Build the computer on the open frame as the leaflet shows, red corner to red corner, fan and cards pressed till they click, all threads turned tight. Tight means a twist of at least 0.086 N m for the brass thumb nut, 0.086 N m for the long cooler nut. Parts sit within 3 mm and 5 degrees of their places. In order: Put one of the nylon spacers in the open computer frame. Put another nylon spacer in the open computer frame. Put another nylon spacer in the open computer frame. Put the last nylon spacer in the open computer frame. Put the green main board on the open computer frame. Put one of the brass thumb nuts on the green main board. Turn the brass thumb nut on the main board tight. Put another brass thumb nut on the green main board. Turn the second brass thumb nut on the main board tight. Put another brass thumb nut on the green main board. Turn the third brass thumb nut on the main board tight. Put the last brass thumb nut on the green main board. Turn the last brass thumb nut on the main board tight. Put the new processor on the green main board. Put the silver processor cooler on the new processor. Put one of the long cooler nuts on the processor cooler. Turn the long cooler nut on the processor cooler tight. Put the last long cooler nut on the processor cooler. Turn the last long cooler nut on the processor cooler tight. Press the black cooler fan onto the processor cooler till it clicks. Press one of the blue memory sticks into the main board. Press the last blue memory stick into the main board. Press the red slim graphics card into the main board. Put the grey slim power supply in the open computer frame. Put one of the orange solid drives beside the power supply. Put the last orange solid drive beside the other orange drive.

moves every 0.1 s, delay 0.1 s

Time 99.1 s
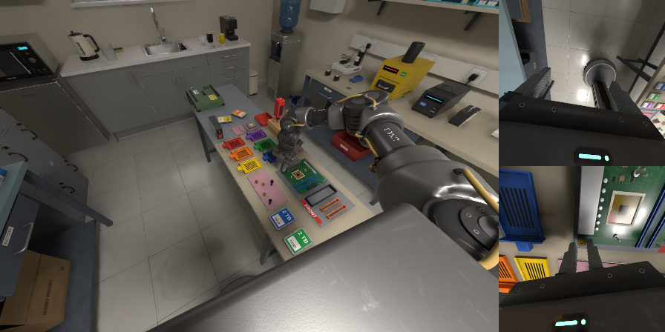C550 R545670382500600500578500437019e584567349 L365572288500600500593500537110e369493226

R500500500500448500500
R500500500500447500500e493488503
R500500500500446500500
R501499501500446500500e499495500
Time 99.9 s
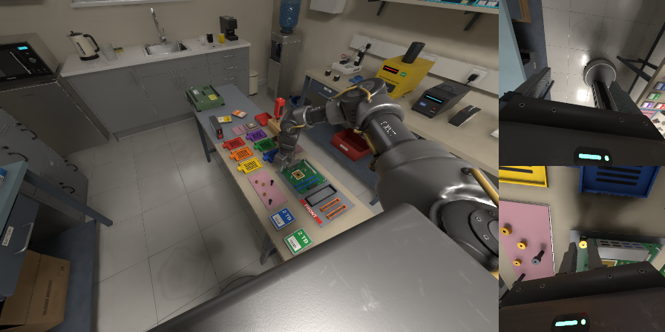C550 R546670383500600500561500579019e581561350 L365572288500600500593500537110e369493226

R500502500500448500500
R500502500500448500500e500502500
R500502500500446500500
R501502500500454500491
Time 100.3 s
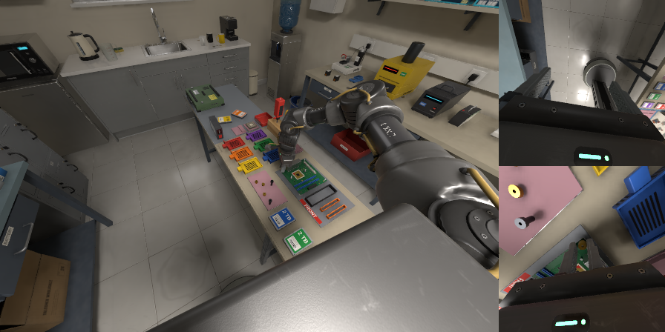C550 R546671383500600500487500599019e581563350 L365572288500600500593500537110e369493226

R501500501500492500500
R500499501500533500500
R500500500500552500500
R500500500500556500500
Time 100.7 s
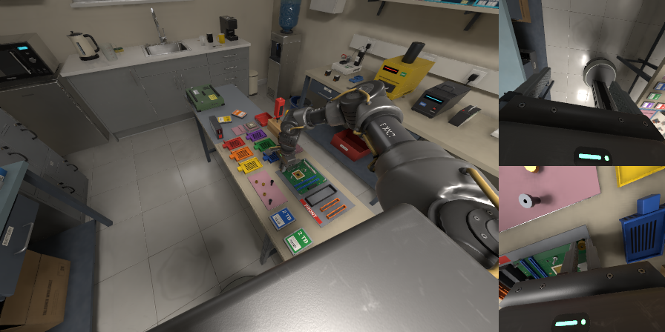C550 R546671383500600500473500596015e581563350 L365572288500600500593500537110e369493226

R500500500500557500500
R500500500500557500494
R500500499500556500500
R500500499500556500500
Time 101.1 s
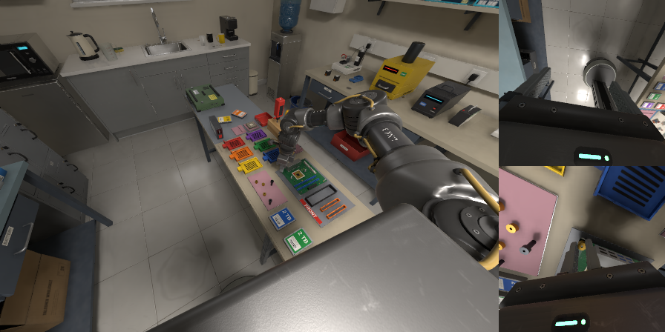C550 R546671383501600500553500585015e583568348 L365572288500600500593500537110e369493226

R500500499500556500500
R500500499500556500500
R500500499500556500500e502508498
R500500499500556500500
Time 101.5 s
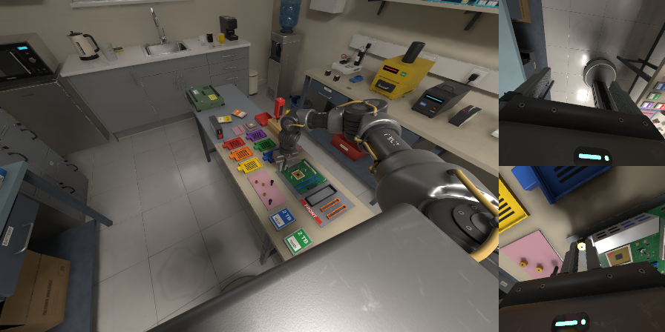C550 R546671383500600500598500518015e585573347 L365572288500600500593500537110e369493226

R499500499500556500500
R499500499500556500500
R499500499500556500500
R499500499500556500500
